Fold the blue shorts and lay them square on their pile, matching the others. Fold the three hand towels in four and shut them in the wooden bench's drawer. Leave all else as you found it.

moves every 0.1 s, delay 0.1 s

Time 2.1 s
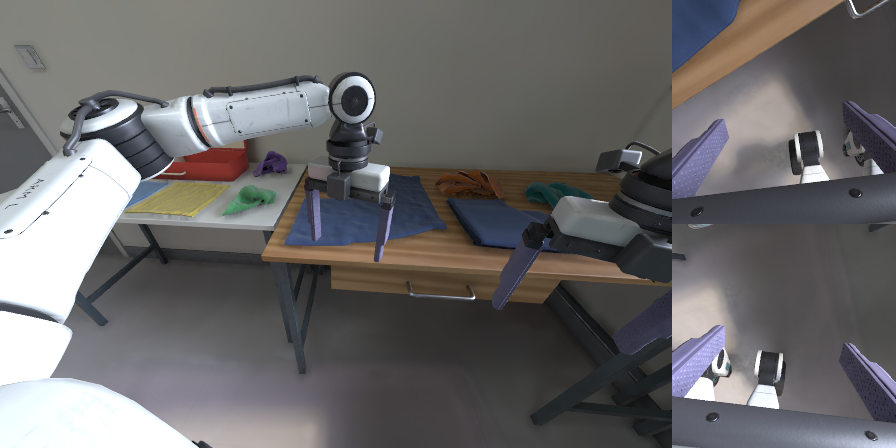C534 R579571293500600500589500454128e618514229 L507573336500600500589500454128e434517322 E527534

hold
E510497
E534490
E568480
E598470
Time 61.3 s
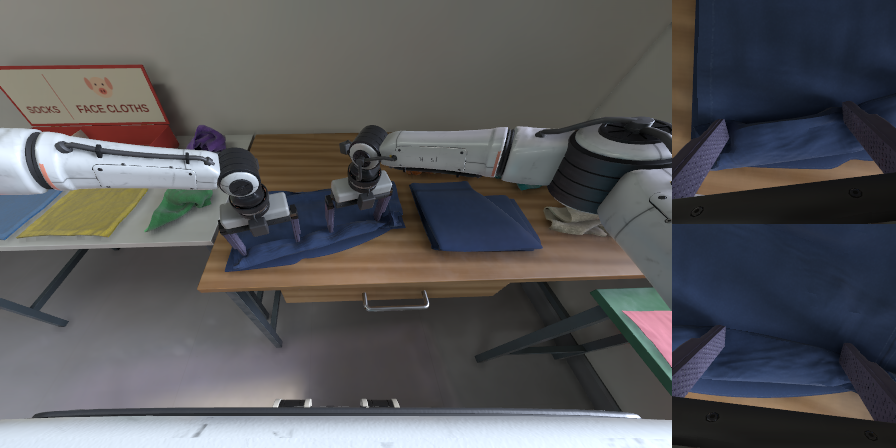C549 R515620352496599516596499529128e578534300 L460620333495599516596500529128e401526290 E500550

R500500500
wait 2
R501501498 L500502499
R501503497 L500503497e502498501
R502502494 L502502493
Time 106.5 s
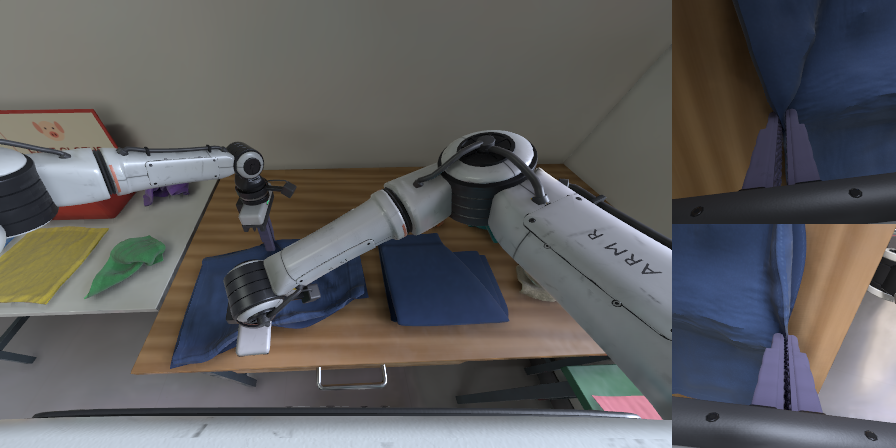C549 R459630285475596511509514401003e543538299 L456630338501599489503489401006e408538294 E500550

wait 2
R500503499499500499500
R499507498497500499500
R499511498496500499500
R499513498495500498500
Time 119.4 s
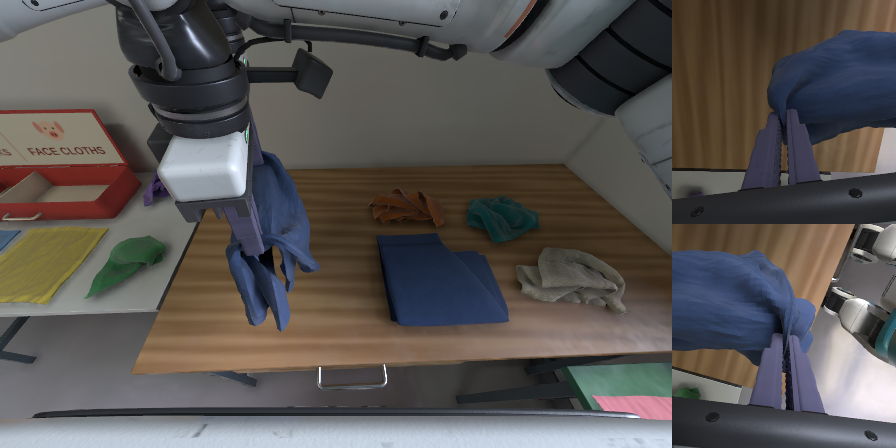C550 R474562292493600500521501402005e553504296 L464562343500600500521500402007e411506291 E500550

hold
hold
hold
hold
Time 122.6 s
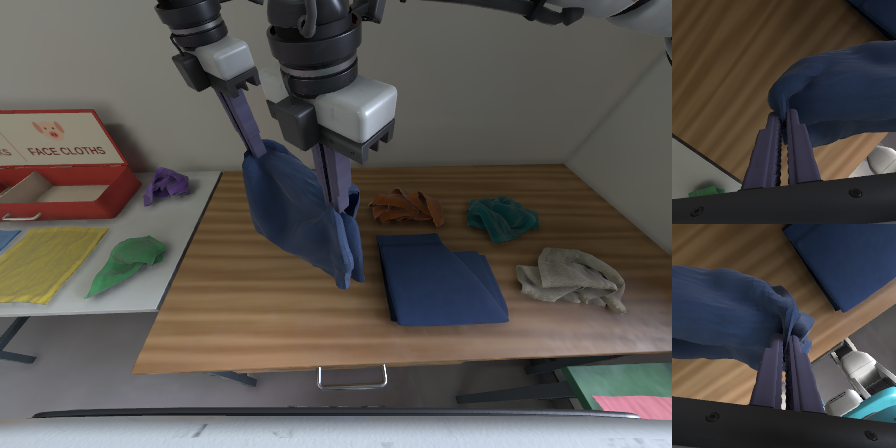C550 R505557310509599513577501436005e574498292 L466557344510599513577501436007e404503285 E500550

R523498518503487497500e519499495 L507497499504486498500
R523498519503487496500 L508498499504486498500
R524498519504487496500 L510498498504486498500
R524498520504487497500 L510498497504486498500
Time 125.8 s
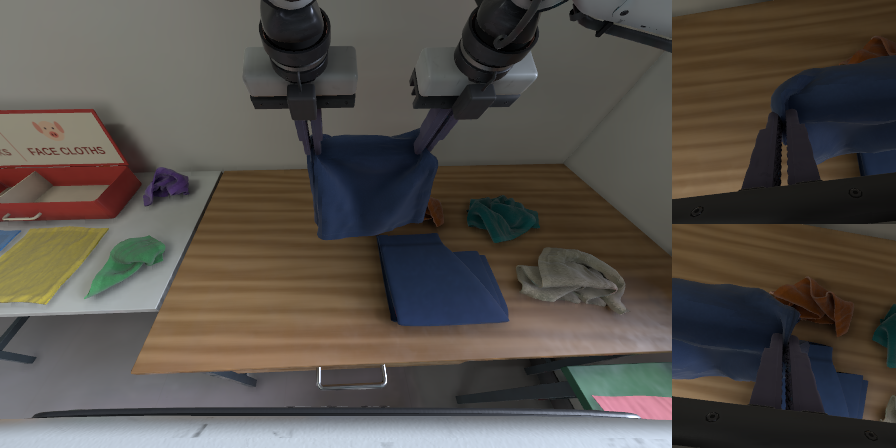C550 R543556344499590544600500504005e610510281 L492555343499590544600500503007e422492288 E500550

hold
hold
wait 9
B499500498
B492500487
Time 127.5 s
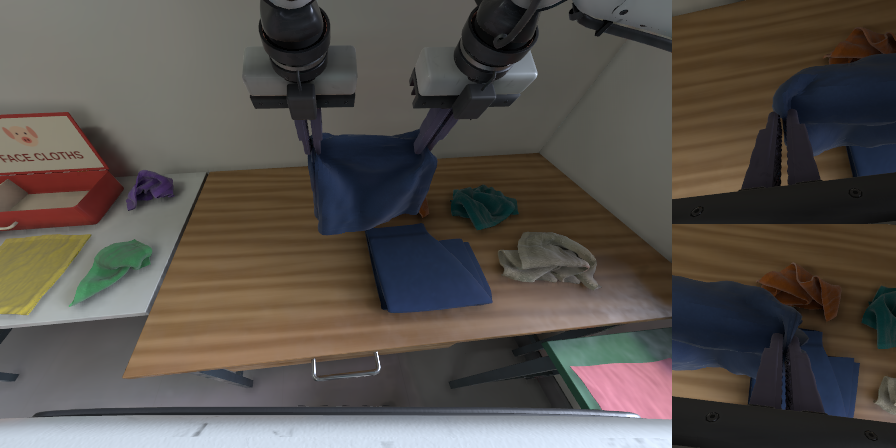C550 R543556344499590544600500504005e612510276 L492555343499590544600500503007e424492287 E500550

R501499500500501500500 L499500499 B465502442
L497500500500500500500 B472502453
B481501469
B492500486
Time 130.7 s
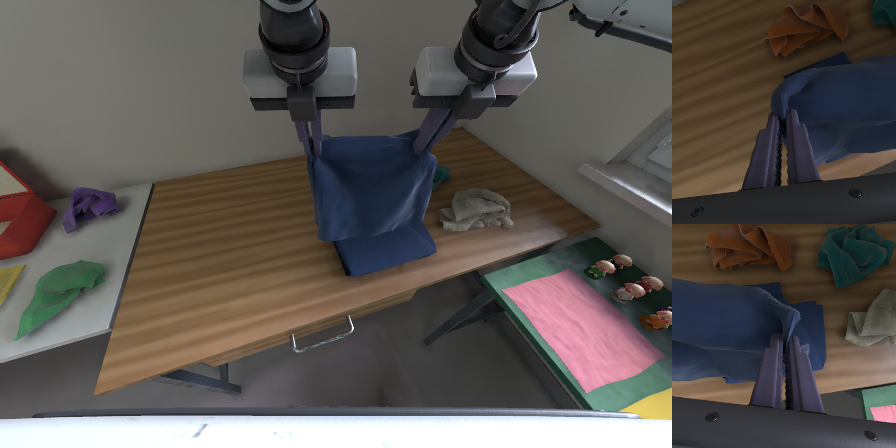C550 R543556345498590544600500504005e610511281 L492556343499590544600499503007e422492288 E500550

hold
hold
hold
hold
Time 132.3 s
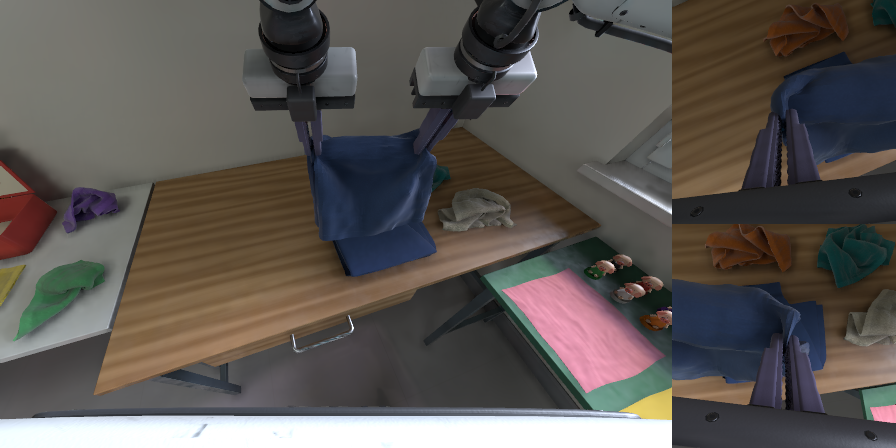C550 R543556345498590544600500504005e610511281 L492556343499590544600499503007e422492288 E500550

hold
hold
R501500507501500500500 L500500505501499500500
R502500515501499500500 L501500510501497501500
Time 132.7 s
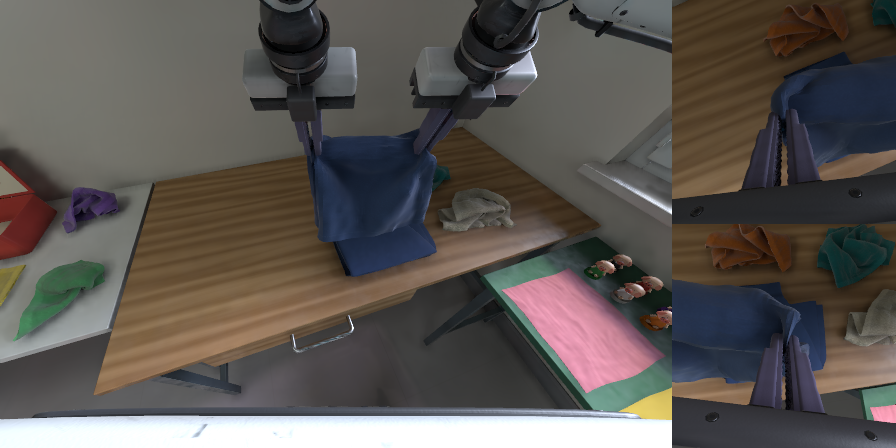C550 R543556345498590544600500504005e609511282 L492556343499590544600499503007e422492288 E500550

R503501523501499500500 L502501516501496501500
R504502529502499500500 L502502520502496501500
R504501532503498501500 L502501522502496501500
R504500532503498501500 L502500521502495500500
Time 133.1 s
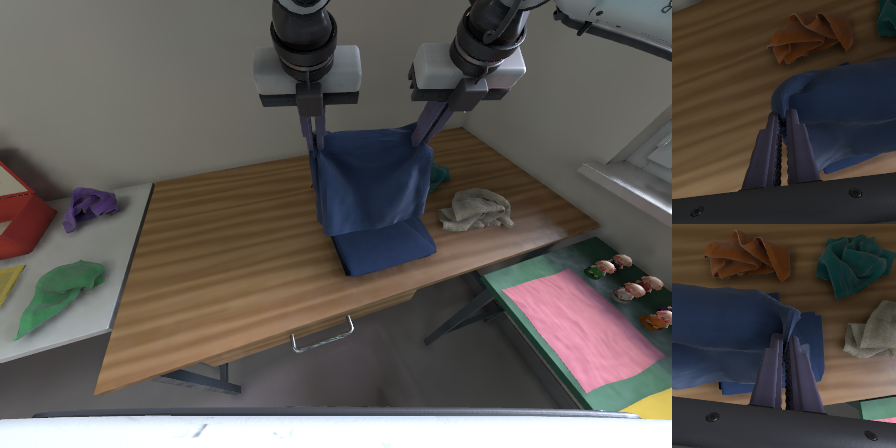C550 R544557355496589545600501506005e607513284 L493556351496589546600500509007e427494290 E500550

R504500532503499500500 L503500521503495500500
R504500532503499500500 L502501522503496501500
R504501532503499500500 L502501522502496501500e517502504
R504501532503498501500 L502501522502495501500
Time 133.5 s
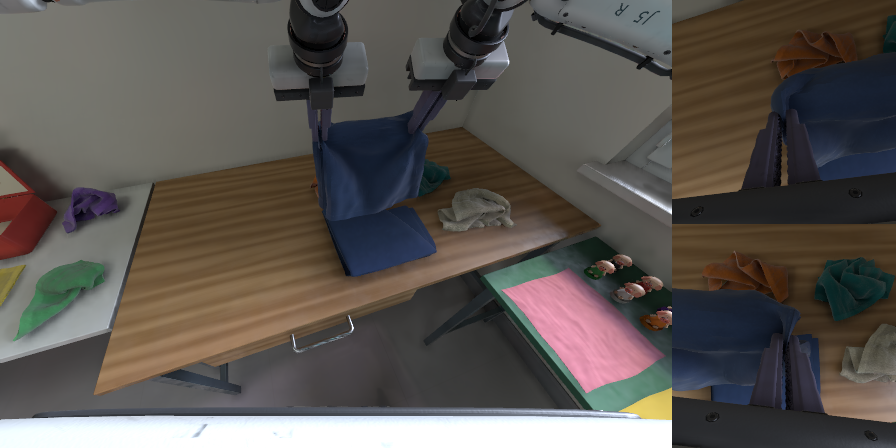C550 R545557371494588548600502509005e603514288 L494557361493587548599500516007e434496292 E500550

R505501532 L502501521503495501500
R505501533503499500500 L501502521503495501500
R505501533504498500500 L500502522503494501500
R505502532504498500500 L500503522502494501500
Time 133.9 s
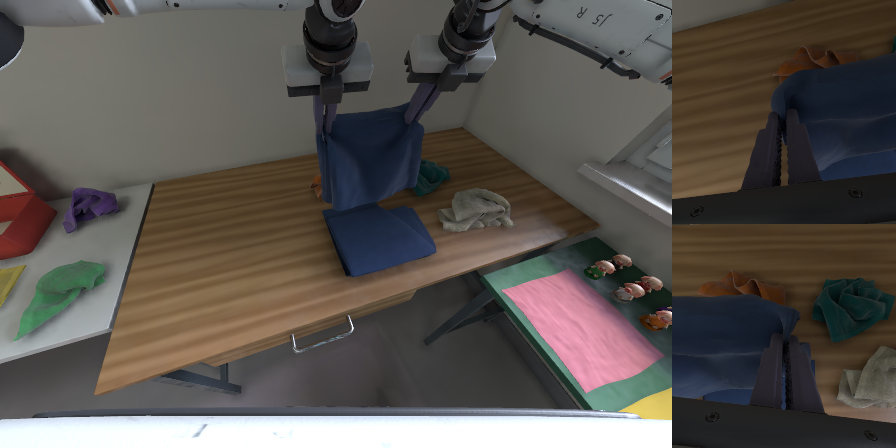C550 R546558382491586550599503512005e597516292 L496558369489586550598500522007e441499294 E500550

R505504532503499501500 L500504523503494501500
R504507531503499501500 L499507523503493502500
R503515524503499500500 L497516518
R502522516 L495523513501498501500
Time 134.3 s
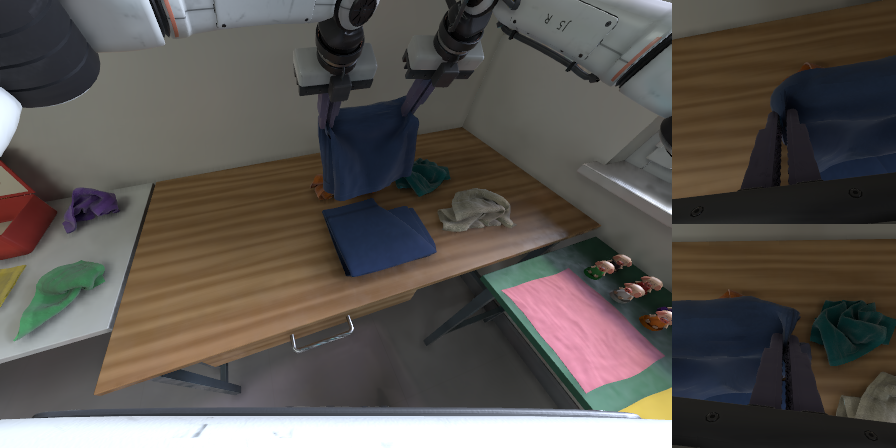C550 R547561395487585552599505516005e589520295 L497561379484584552595500530007e450505296 E500550

R502521510 L494521508e501509503
R502515506 L494515504e501505502
R503507503 L496507502e501502501
hold
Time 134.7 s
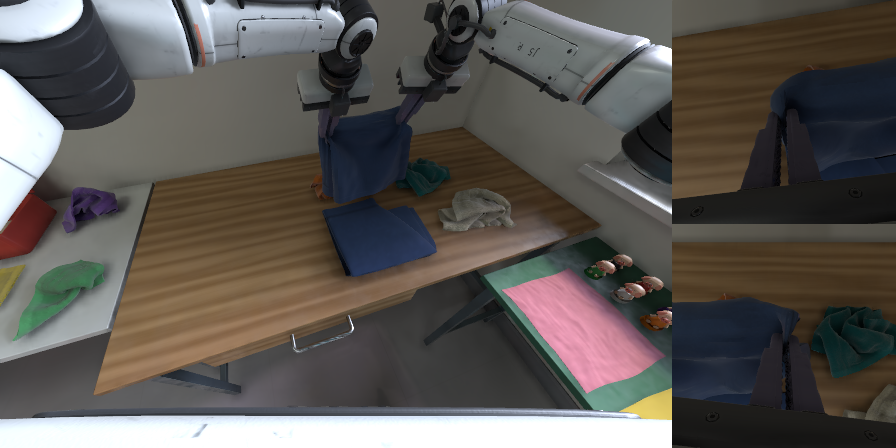C550 R546569398487584552599505516005e588523296 L496569382484584552595500530008e450508297 E500550

R504500501 L497500499
hold
hold
hold
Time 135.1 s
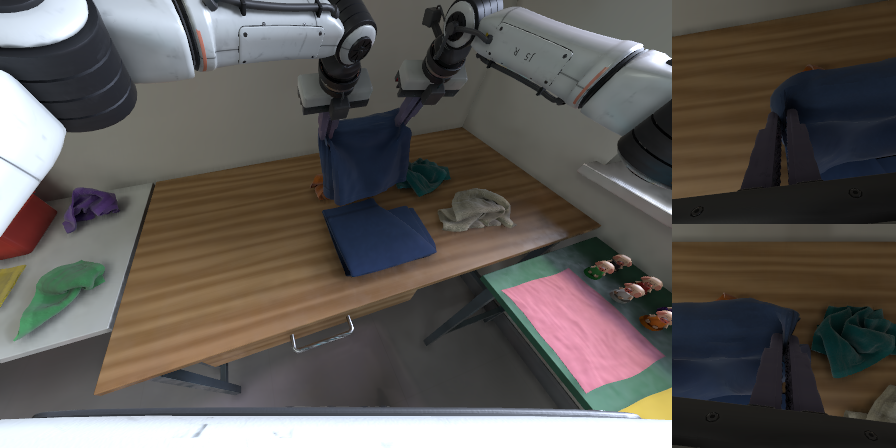C550 R546569398487584553599505516005e588523296 L496569382484584552595499530008e450508297 E500550

hold
hold
hold
hold
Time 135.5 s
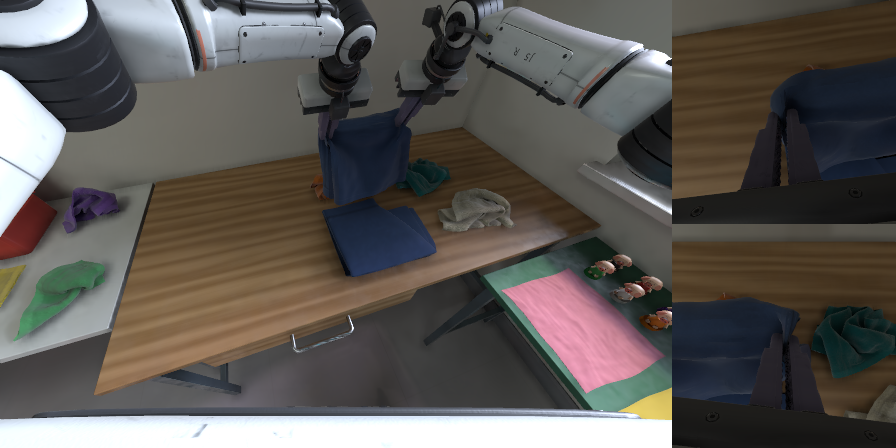C550 R546569398487584553599505516005e588523296 L496569382484584552595499530008e450508297 E500550

hold
hold
hold
hold
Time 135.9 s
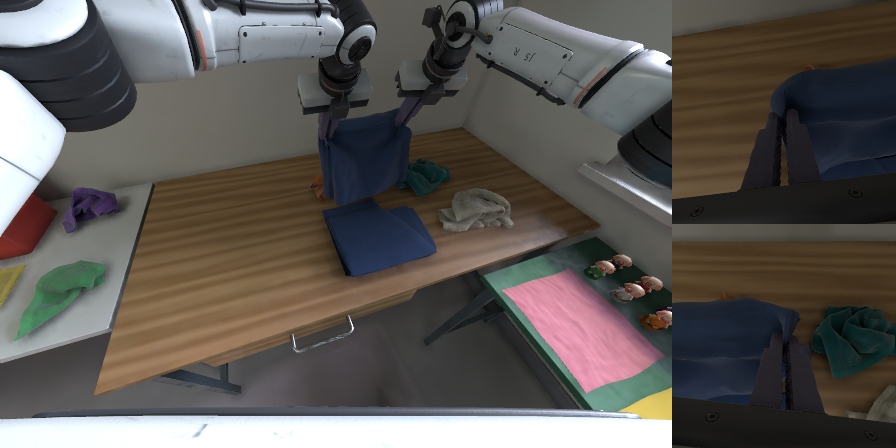C550 R546569398487584553599505516005e588523296 L496569382484584552595499530008e450508297 E500550

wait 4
L497500500
R504504501 L497505500
R504510501 L497510500499498501500
R505516501500502498500 L496516500
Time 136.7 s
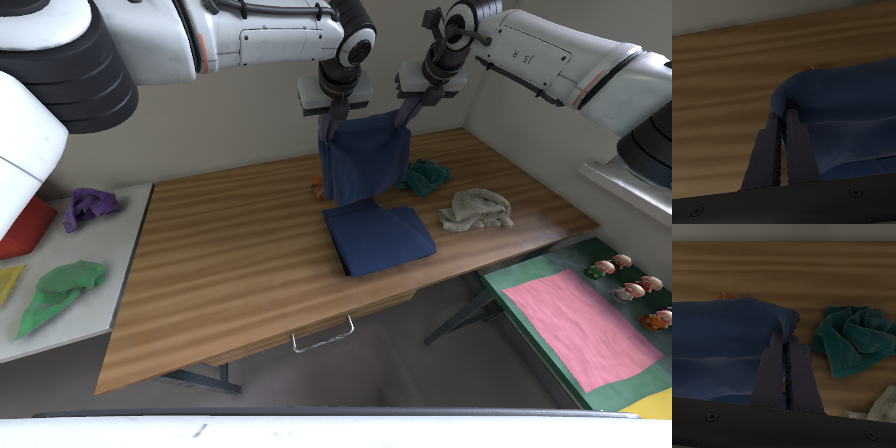C549 R546571398487584553599505516005e588524297 L496571382484584552595500530008e450509298 E500550

R505520501 L497520499
R503522500 L496523499499498501500
R504522499 L496522499
R506521497 L498522496499499501500
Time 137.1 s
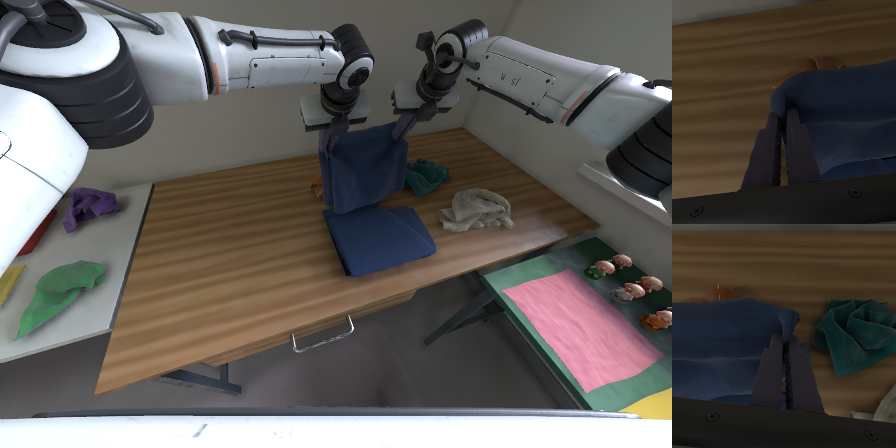C550 R546580398489584552599504515005e589528296 L496580382483585551595500531008e451514299 E500550

R507520494500502499500 L499520492
R508514489 L501515487
R510509484 L502509482e498494499
R511507481 L503507480
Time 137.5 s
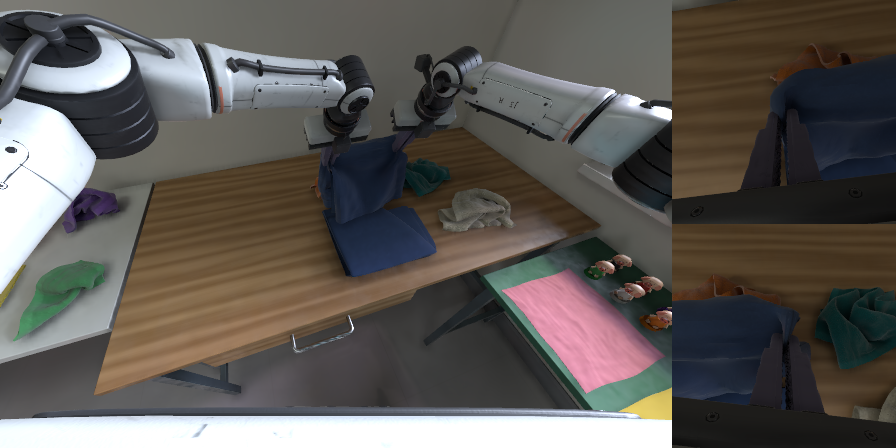C550 R547587393489585552599504514005e595531294 L497587377484585551595500531008e449514299 E500550

R511508480 L503508479
R510510482501501499500 L503510480500499501500
R510511483 L502511481501499501500
R510512483501501500500 L502512482
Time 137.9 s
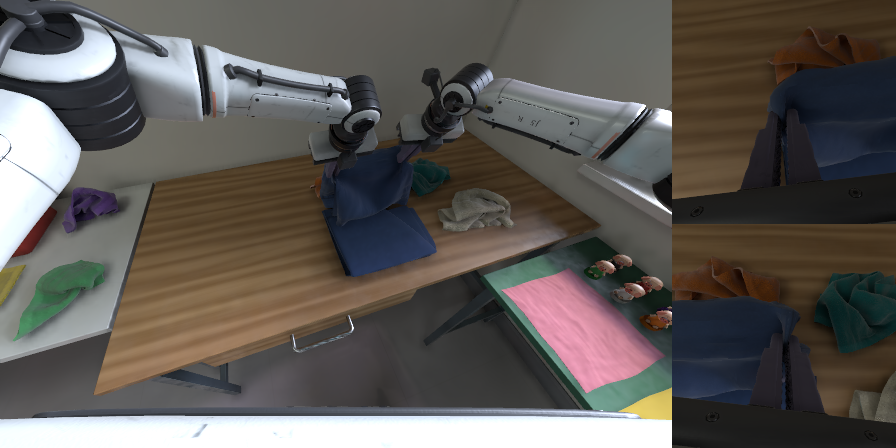C550 R550591385490584553599503514005e603532290 L500591369484584552595500531008e448513299 E500550

R510513483 L502512482
R510514483501500499500 L503513482500499502500
R509513484501501499500 L503514482501499502500
R509513485501501500500e513501490 L502515482e505499499
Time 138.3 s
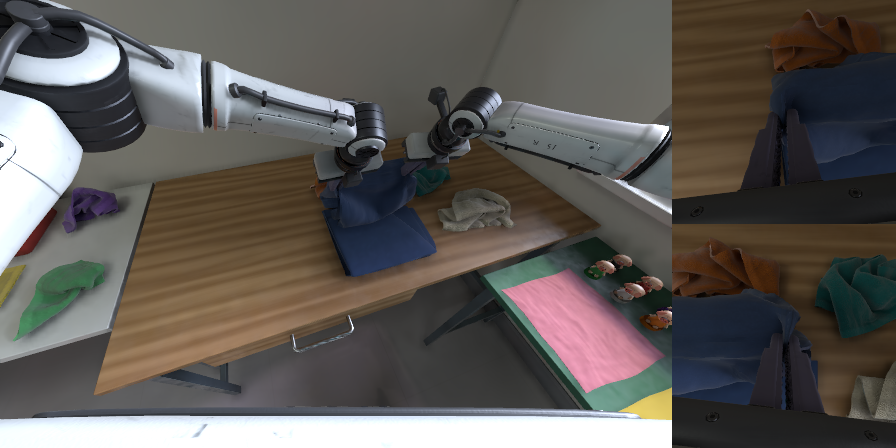C550 R553596378489583554599503515005e610534285 L503596361483583553595500531008e449514299 E500550

R509514484501501500500 L502515483
R509515484 L502514483501498501500
R509515484501501499500 L502515483
R509514485 L502515483500499502500
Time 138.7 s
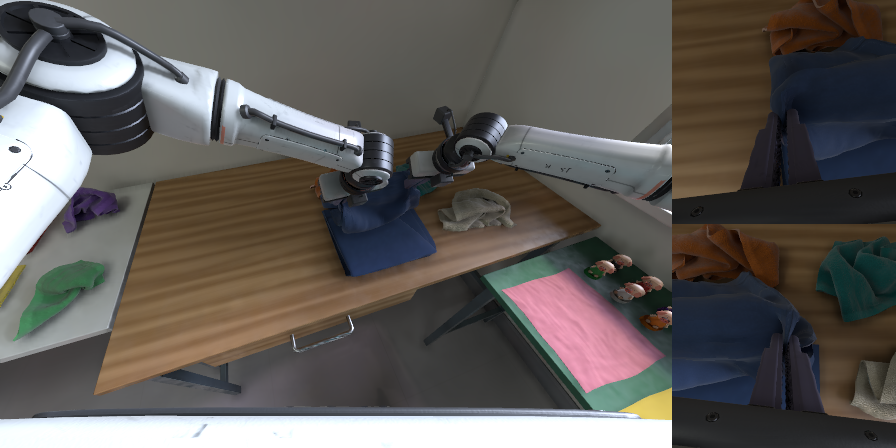C550 R555603371489582556599504515005e615536281 L505603355483582554595499531008e451515299 E500550

R509514484501501499500 L502514482500499502500
R509515484501501500500 L503514482
R510514484502501500500 L503514482501499501500
R510514484 L503515482
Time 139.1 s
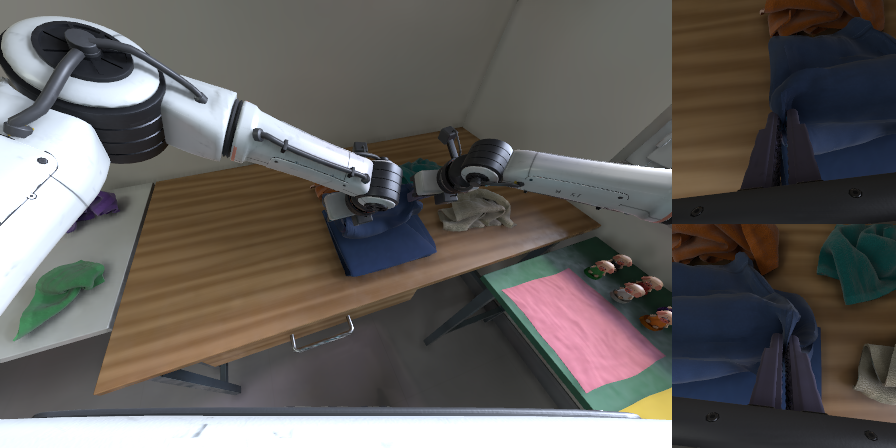C550 R557609364488581557599504515005e620538276 L507608348482582555595500531008e454517299 E500550

R509514484501501499500 L502515482501499502500
R508514485501501500500 L502515482e511506499
R509514484502501500500 L502515482501499501500e511507499
R509514484 L502515482501499501500e508512500
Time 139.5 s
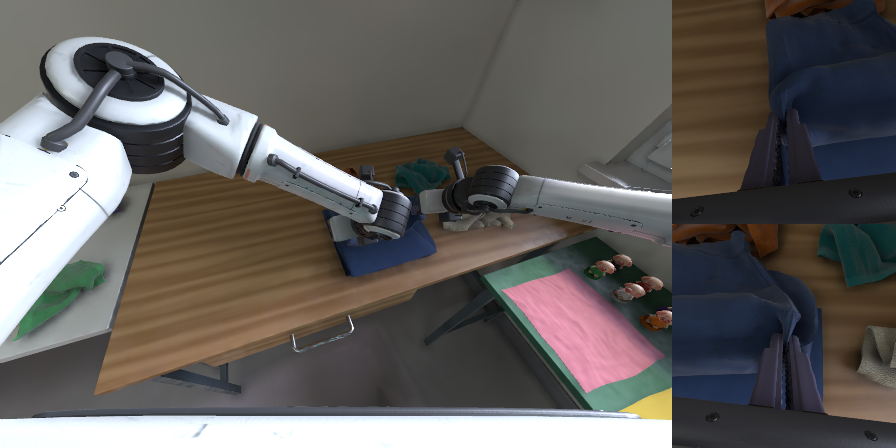C550 R559615357488580559599504515005e624541271 L509615340482580557595500531008e458520299 E500550

R509515484501501499500 L502515482e506518501
R509514484501501499500 L503514482500499502500e502524502
R509513484502501500500 L503514482501499501500e504523501
R510513483 L503513481501499501500
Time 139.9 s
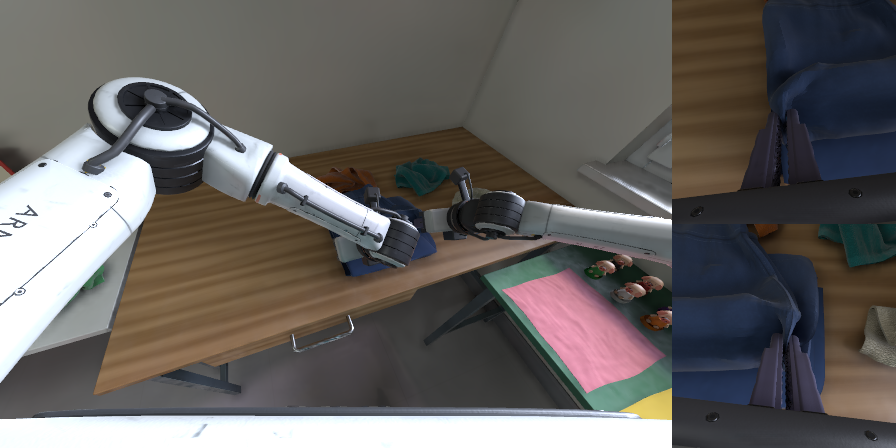C550 R562620349488579560599504515005e627543265 L512620333481579558595500531008e460528300 E500550

R510512483502501499500 L503512480501499502500
R510511482502501499500 L503511480502499502500
R509510482502501500500 L503511480e501530499
R508507486502501500500 L502508484501499501500e498534499
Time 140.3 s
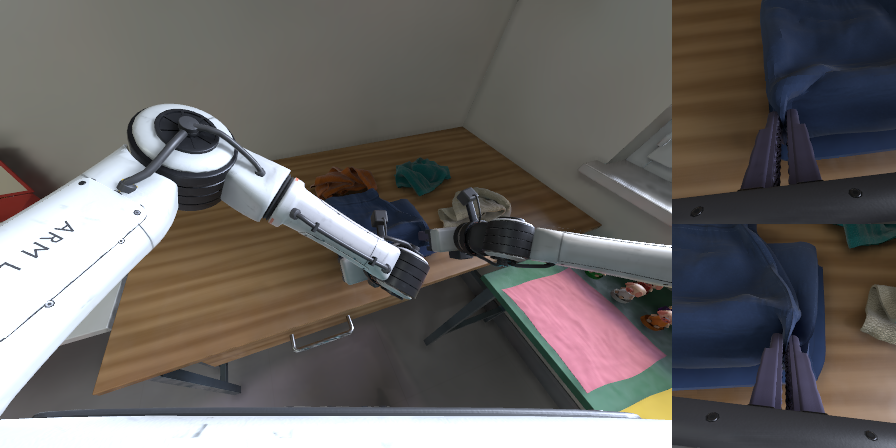C549 R564625342487577562599504515005e630545259 L514624326481577560595500531008e463535299 E500550

R507506490 L500506489501498501500e500521498
L499503493
L498502496500499501500
hold
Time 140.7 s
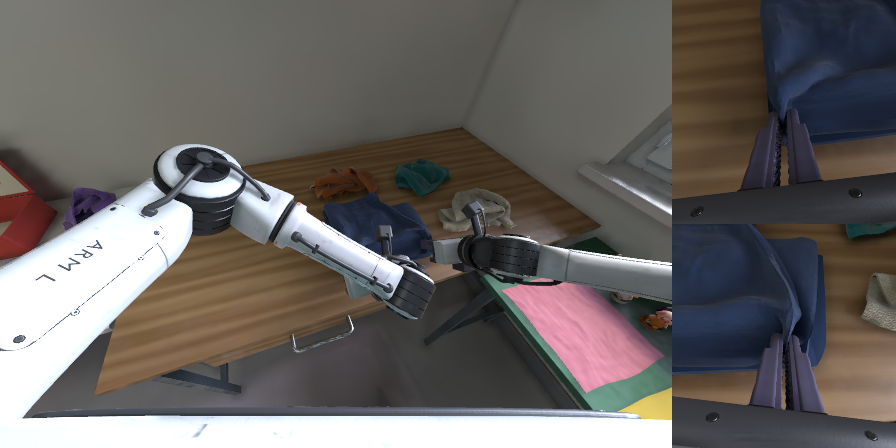C549 R565627339487576563599505515005e631546257 L515627323480576561595500531008e463541298 E500550

hold
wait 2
R505503500 L499504497
R506506499 L500506496499499501500
R506507498 L500507496
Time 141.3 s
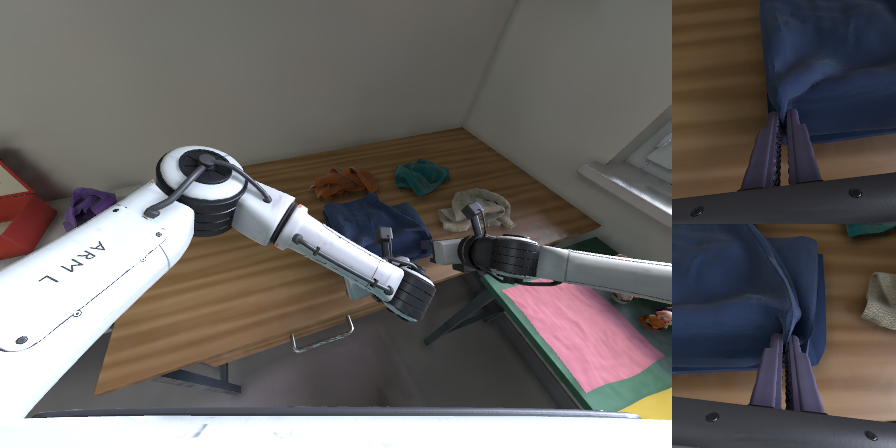C550 R565628339487576563599504515005e631546257 L515628323480576561595500531008e464542298 E500550

R506507498 L499507496499500501500
hold
L498503497
R504501500 L498502498
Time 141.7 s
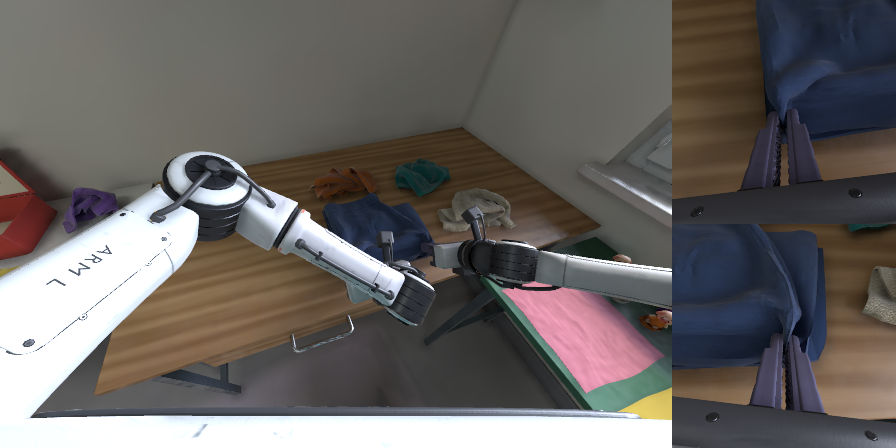C549 R566629338487576563599504515005e631547257 L516629322480576561595500530008e464543298 E500550

hold
R504501500500501499515 L497502498499499501512
R505500501 L496502498
R507500502 L495501498
L498500498
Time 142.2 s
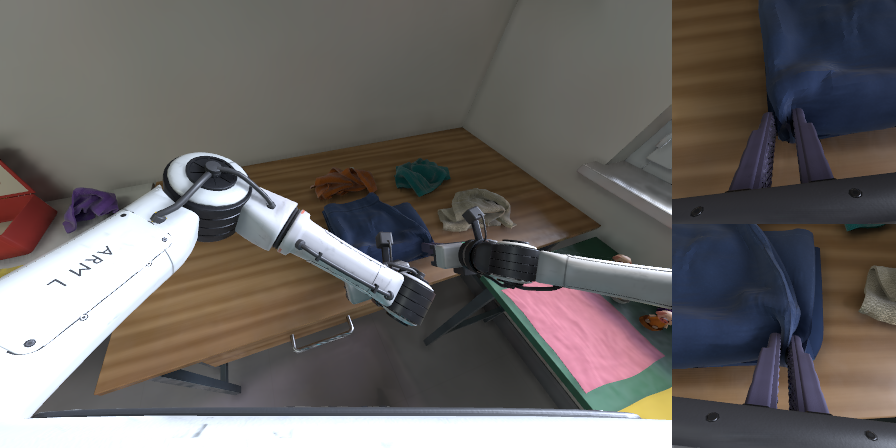C549 R568629339488576563599504515020e631547256 L514630322479577561595501531020e464544298 E500550

L499500499
hold
hold
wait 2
R506501501 L497500498
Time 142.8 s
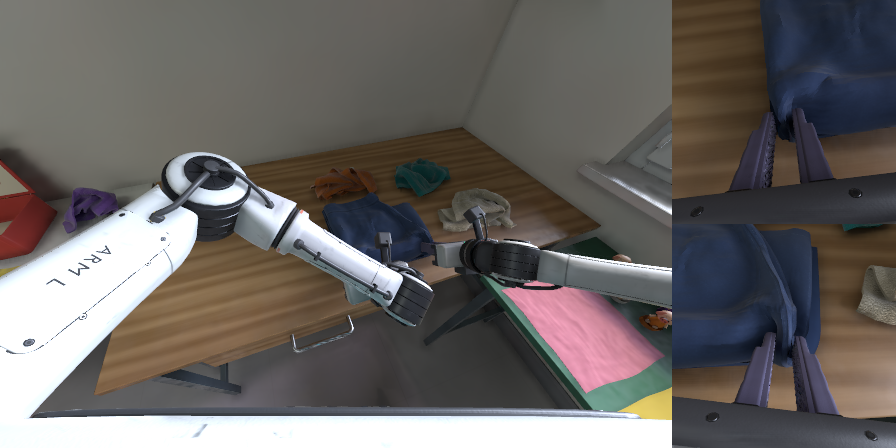C549 R568629339488576563599504515020e631547256 L514630321479577561595501531020e464544298 E500550

R511501502500500501503 L493499496500500499503
R514500502499500500500 L491498496
R514500503498499500500 L491498496499500499500
R513500503497499500500 L491497496497500499500
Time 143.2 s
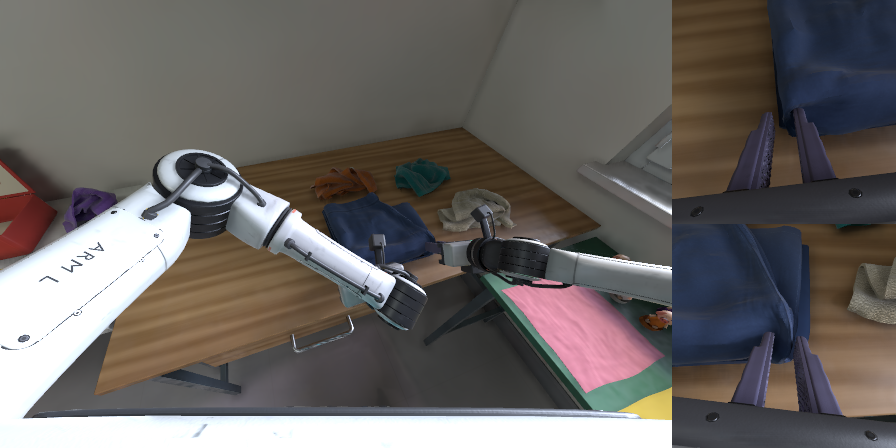C549 R573630340487577562599504515023e633545254 L511629320480577560595500531023e460543299 E500550

R512499503496500499500 L492497496496500499500
R512497502496500498500 L493497496495500499500
R512497502495500499500 L493496496495500499500
R513497503495500499500 L493496497495500499500
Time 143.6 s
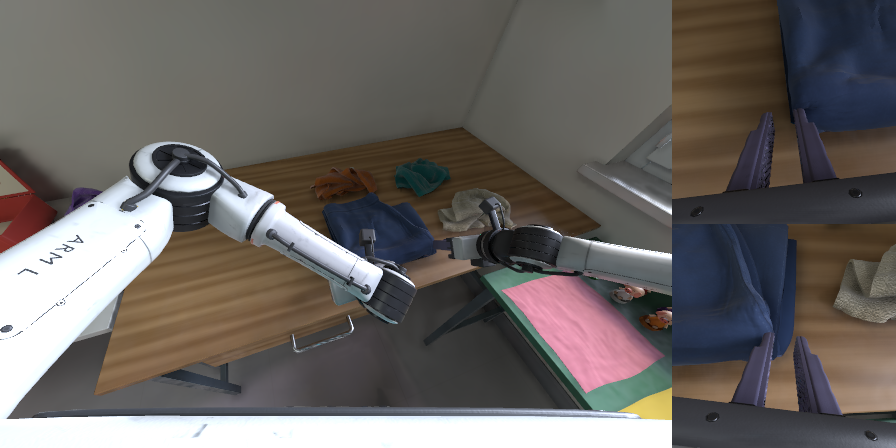C549 R578629341488581557599504515023e634542253 L508627318482582555595500531023e454541300 E500550

R511496503496500499500 L494497497496500498500
L496498498
R502499500499500500500 L498499499499500500500
hold
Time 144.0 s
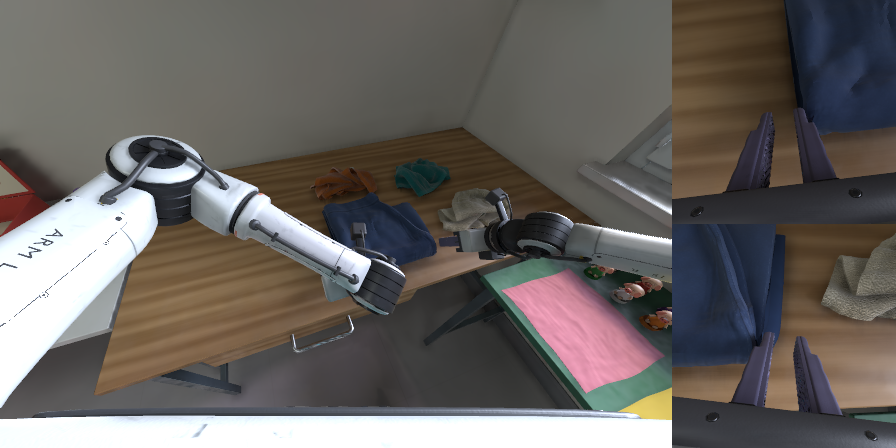C549 R581628341488584554599504515023e634541253 L506627317483584552595500531023e451540301 E500550

hold
R502493500497501500500 L494492500497500499500e490489502
R504485500494502501505 L486483499494500498506
R505476501492503502500 L479474500491500497500
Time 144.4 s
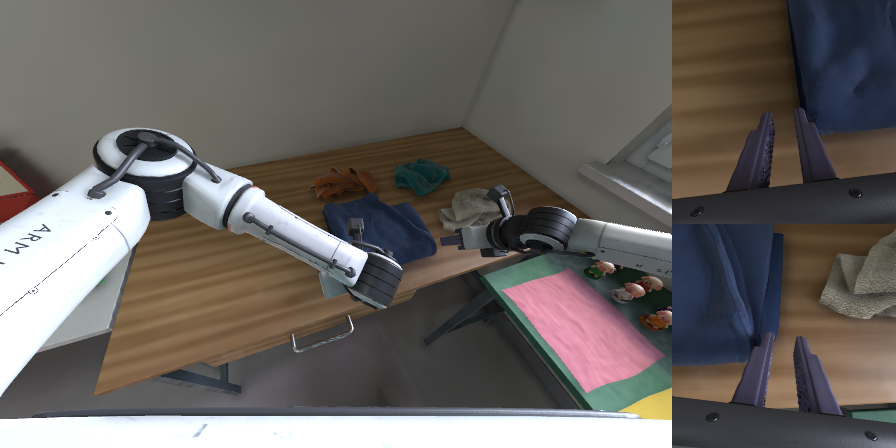C550 R582624341489586550599505513023e634539253 L503623317485586548595500531023e446536302 E500550

R507472500490503502509 L473469499489500497509
R511471498489504501500e500486503 L468470500489501497500
R513473495489504501512e500486503 L464474501490502498503
R516475490489504500500 L461478503491503499500
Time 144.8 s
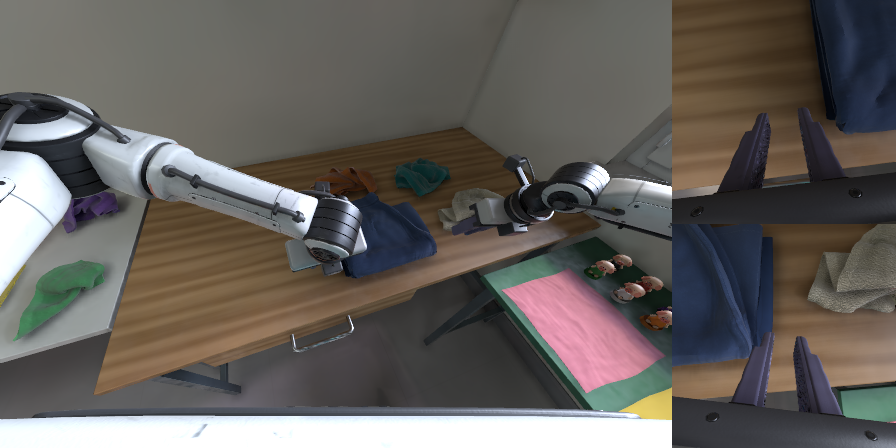C549 R587612340489592537599509507026e634533254 L489610317489593534596500529035e424527300 E500550

R518478485490505499511 L459481504491504499503
R520479482491505498500 L458484505492504499500e451488479
R521481480492505498503 L457485505492504499500
R522482478492505498500 L457486506492504499500
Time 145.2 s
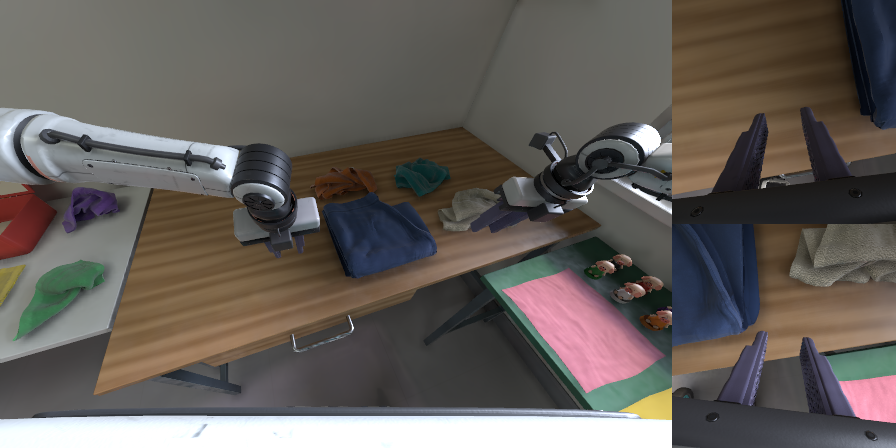C549 R595603333493597525600508498040e635531250 L471602319493597523597501523038e403522291 E500550

R523482476491505498503 L457487507493504499505
R522481476491505498500 L457487507493504499500
R521482478491505499500 L458487506493504500500
R517486483493504499500 L467490504494504500500
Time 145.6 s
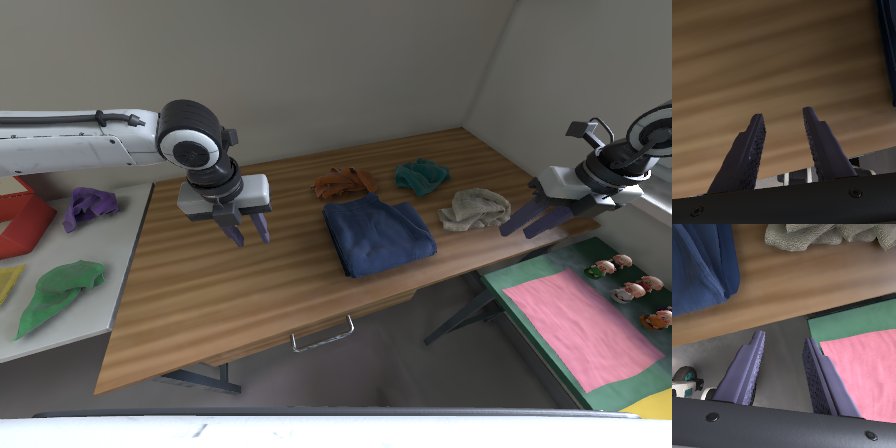C549 R605594323496599513599505490043e637529245 L453596322497599512599501517043e388522279 E500550

R511491489495502499500 L478493503496503500500
R505495495 L489496502498501500500
R502498499
L500500500
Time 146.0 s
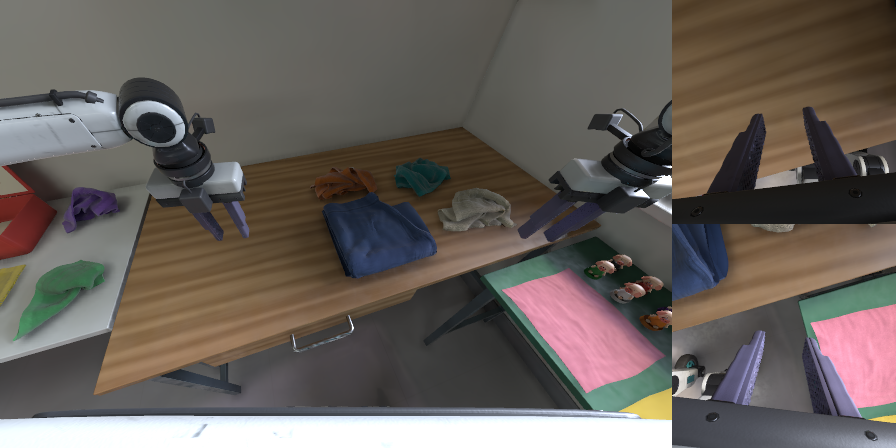C549 R608592319497600508599504488043e637529244 L447594323498600509599501514043e385522276 E500550

L500500500500500501500
hold
hold
B501500495
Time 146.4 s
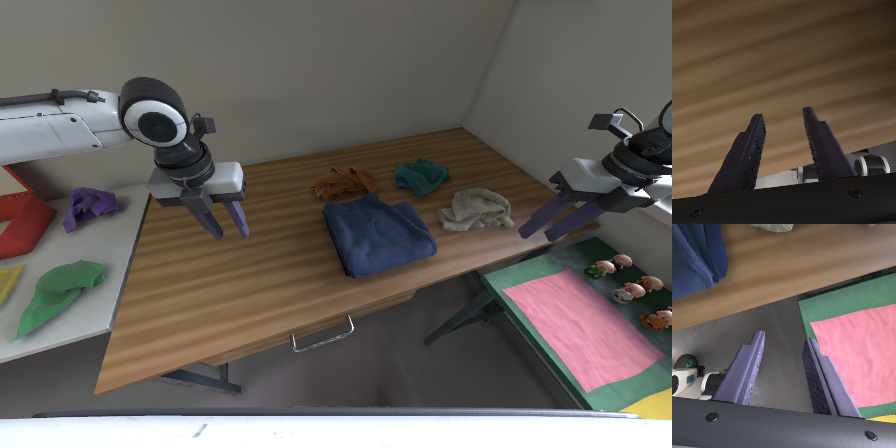C549 R608592320497600508599504488043e637529244 L446594323497600508599502514043e385522276 E500550

B502500485
B504500474
R501501499 B505500464
L501500500 B506500455
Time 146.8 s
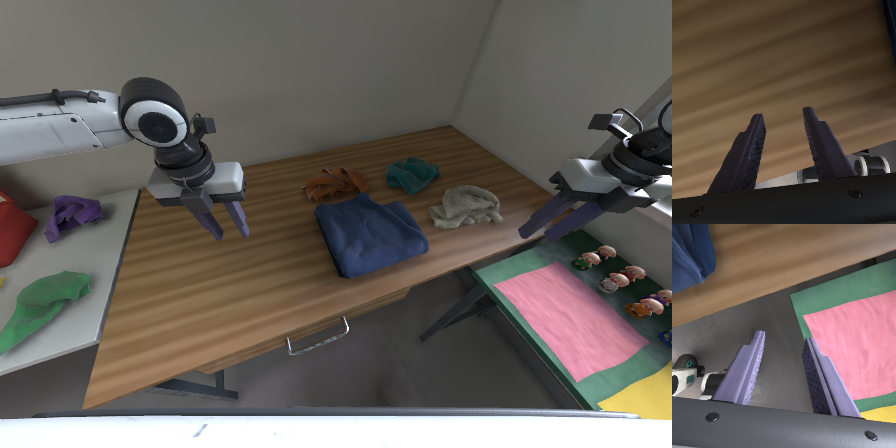C549 R608592319497600508599504488043e637529244 L447594323497600509599502514043e385522277 E500550

R501500499 L501500500 B508500446
B509499439
L501500501 B510499433
R501500500500501500500 B510499428
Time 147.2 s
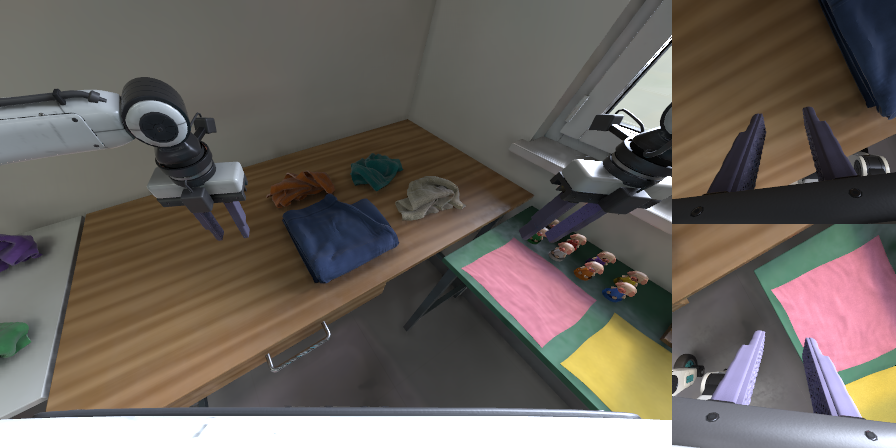C550 R608592319497600508599504488043e637529243 L447594323497600508599502514043e386522277 E500550

B510499424
B511499421
B511499420
B511500421
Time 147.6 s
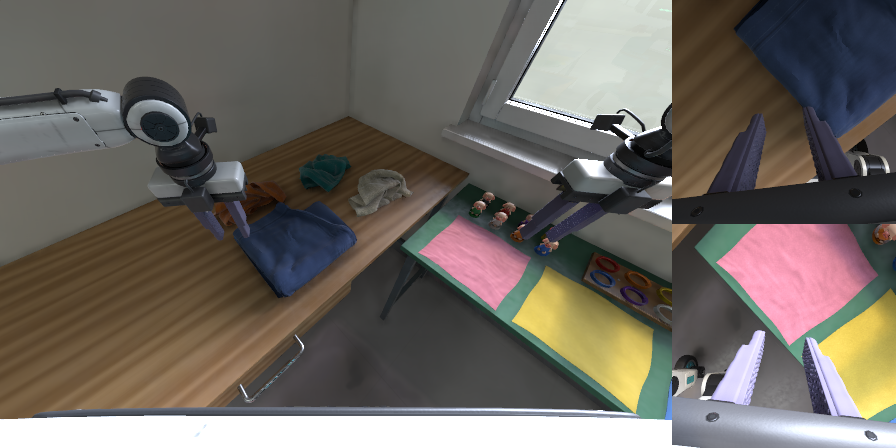C550 R608592319497600509599504487043e637529243 L447594323497600508599502514043e386522277 E500550

L500500500 B511500424
Le501496500 B510499428
B509499433
B509499438
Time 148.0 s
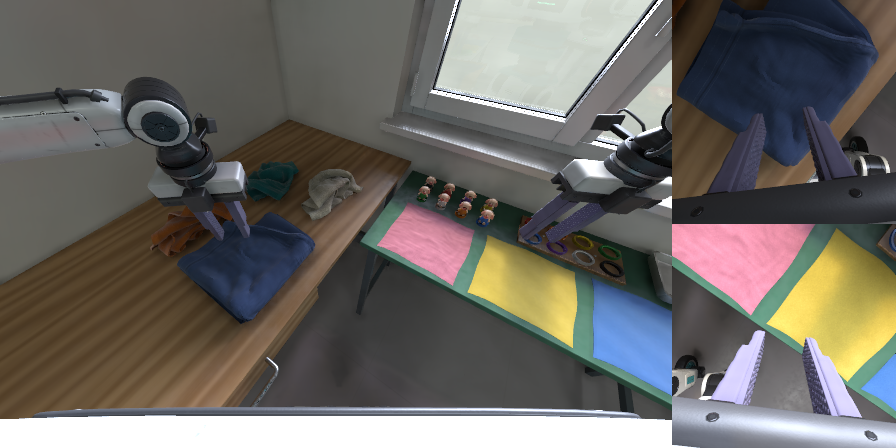C550 R608592319497600509599504487043e637529243 L447594323497600508599502514043e386521277 E500550

B508500445
R499500500 B506500454
R499500500 L499500499 B505500464
R499500500 B504500474
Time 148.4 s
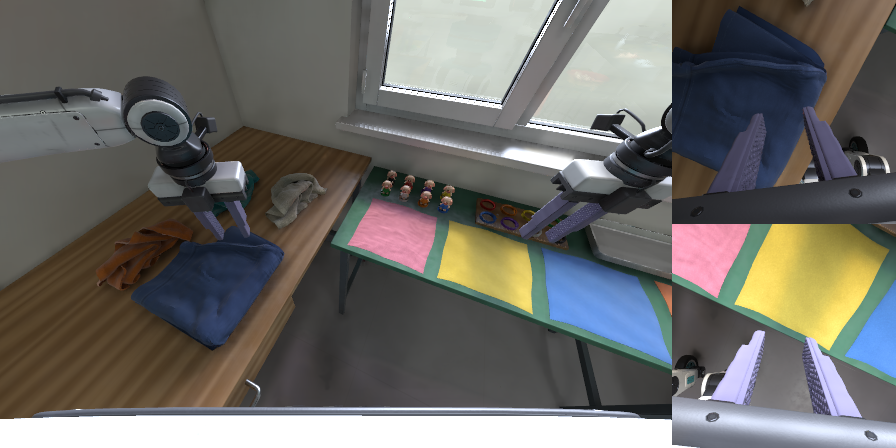C549 R608592319497600509599504487043e637529243 L447594323497600508599502514043e386521277 E500550

R499500501 L499500500 B502500484
R499500501 B501500495
L499500499 B502500507
B504500519
